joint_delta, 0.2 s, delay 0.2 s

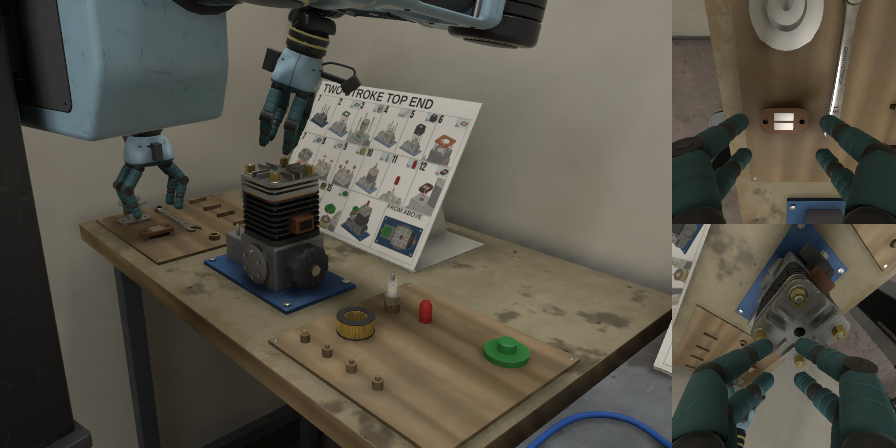R joints 80 19 -85 100 -88 79 51, 384 57 222, -15 27 -95, -88 -48 0, 19, tips 18 -17 131, 19 18 131, -19 18 131, -19 -18 131. L joints 90 80 -124 115 -106 59 28, 359 360 63, 0 0 -100, 98 -21 0, 64, tips 18 40 131, 19 -40 131, -19 -40 131, -19 40 131. Torso joints 843. Base. Camera -278 -561 412, 74 57 -34, 61 -79 0

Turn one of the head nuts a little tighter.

R500460492453558598090499t500500500i500500500m500500500r500500500 L500500500500500500500501t500500500i500500500m500500500r500500500 B500500500
